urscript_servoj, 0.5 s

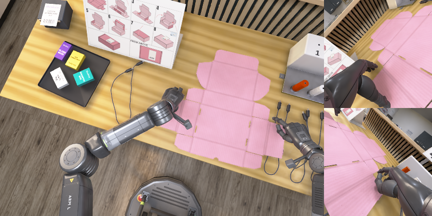R joints 50 42 -44 62 79 -47 -31, 629 -327 880, 15 8 -99, 85 49 17, 0, tips 33 78 94, 29 110 121, 5 40 64, -10 38 59, -22 37 54. L joints 64 30 -68 79 47 -64 36, 598 138 901, -5 1 -100, -98 21 5, 96, tips 15 12 123, 21 -106 124, 4 -106 125, -13 -107 122, -28 -104 102. Torso joints 342. Base. Camera 369 111 1823, 21 8 -97, 31 -95 -1
servoj([0.8759, 0.7315, -0.7641, 1.0782, 1.3760, -0.8195, -0.5404]) # right
rq_move(255) # right
set_thumb([0.033, 0.078, 0.094]) # right
set_index([0.029, 0.110, 0.121]) # right
set_middle([0.005, 0.040, 0.064]) # right
set_ring([-0.010, 0.038, 0.059]) # right
set_little([-0.022, 0.037, 0.054]) # right
servoj([1.1140, 0.5258, -1.1933, 1.3850, 0.8162, -1.1174, 0.6288]) # left
rq_move(0) # left
set_thumb([0.015, 0.012, 0.123]) # left
set_index([0.021, -0.106, 0.124]) # left
set_middle([0.004, -0.106, 0.125]) # left
set_ring([-0.013, -0.107, 0.122]) # left
set_little([-0.028, -0.104, 0.102]) # left
set_torso([0.342])
set_base([0.000, 0.000, 0.0000])

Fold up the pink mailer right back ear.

servoj([0.8477, 0.6982, -0.7624, 1.0371, 1.3764, -0.7799, -0.5774]) # right
set_ring([-0.010, 0.038, 0.058]) # right
set_little([-0.022, 0.037, 0.055]) # right
servoj([1.0775, 0.5225, -1.1982, 1.3526, 0.7959, -1.0682, 0.6177]) # left
set_base([0.000, 0.000, -0.0003])
